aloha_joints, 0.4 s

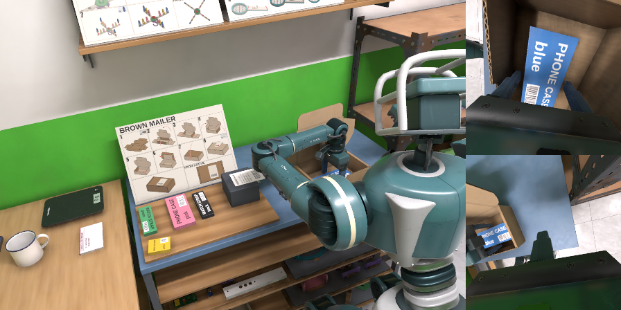R joints 102 69 -81 119 97 -91 52, 422 -269 943, 26 13 -96, 0 -99 -13, 0. L joints 88 11 -90 92 -92 90 -2, 426 -24 808, 0 0 -100, 99 13 0, 86. Torso joints 252. Base. Camera -502 587 1630, 81 -20 -54, -29 -95 -8
[1.543, 0.192, -1.572, 1.600, -1.598, 1.565, -0.033, 0.78, 1.777, 1.202, -1.407, 2.077, 1.687, -1.581, 0.912, 0.00, 0.252, 0.000, 0.000, 0.000]

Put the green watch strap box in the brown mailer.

[1.656, 0.256, -1.470, 1.709, -1.471, 1.681, 0.021, 0.78, 1.778, 1.201, -1.406, 2.077, 1.687, -1.582, 0.914, 0.00, 0.252, 0.000, 0.000, 0.000]
